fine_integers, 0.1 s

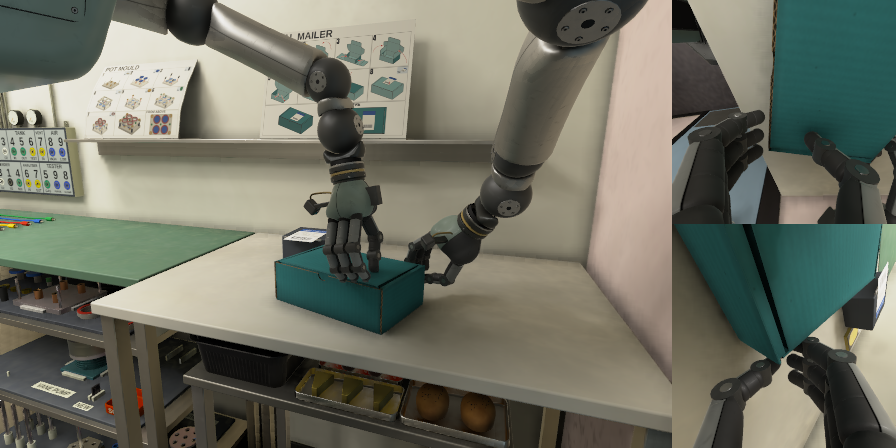R 653 -186 55, 20 64 -74, 22 71 67, 6, tips 0 -13 145, 23 10 146, 0 11 146, -23 11 146. L 488 -145 102, -5 -24 -97, 100 -1 -5, 46, tips 0 33 145, 23 -30 146, 0 -31 146, -23 -32 147. Base. Camera -60 -472 315, 80 56 -21, 57 -82 0
65293,-18577,5532,4184,28058,10819,551,0,-1258,14535,2303,1045,14596,0,1062,14646,-2303,1077,14621,48812,-14537,10155,21221,21079,-3041,4597,0,3274,14488,2303,-3031,14639,0,-3094,14640,-2303,-3161,14663,0,0,0

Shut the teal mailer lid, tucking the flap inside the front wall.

65323,-18567,5633,4182,28057,10818,564,0,-1249,14541,2303,1035,14631,0,1088,14652,-2303,1089,14617,48854,-14560,9742,21577,21744,-4465,4583,0,3260,14500,2303,-3032,14654,0,-3114,14617,-2303,-3215,14660,-5,6,-2
